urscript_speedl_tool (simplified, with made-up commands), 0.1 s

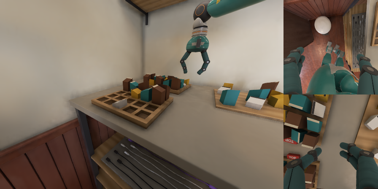R 254 50 484, 0 100 1, 92 0 -38, 45, tips 0 -32 146, 12 30 147, -12 30 147. L -236 -90 15, -1 100 1, 71 0 70, 126, tips 0 75 145, 12 -74 147, -12 -74 147. Base. Head -26 20. Camera 976, 0 34 94, 100 0 0

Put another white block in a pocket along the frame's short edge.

right: speedl(in_tool([0.135, 0.245, 0.010, 0.01, -0.01, 1.11]), a=5)
right: rq_move(164)
right: set_thumb([0.000, 0.000, 0.000])
right: set_index([0.000, 0.000, 0.000])
right: set_middle([0.000, 0.000, 0.000])
left: speedl(in_tool([0.000, 0.000, 0.000, 0.00, 0.00, 0.00]), a=5)
left: rq_move(0)
left: set_thumb([0.000, 0.000, 0.000])
left: set_index([0.000, 0.000, 0.000])
left: set_middle([0.000, 0.000, 0.000])
set_base([0.000, 0.000, 0.00])
set_head([0.00, 0.00])
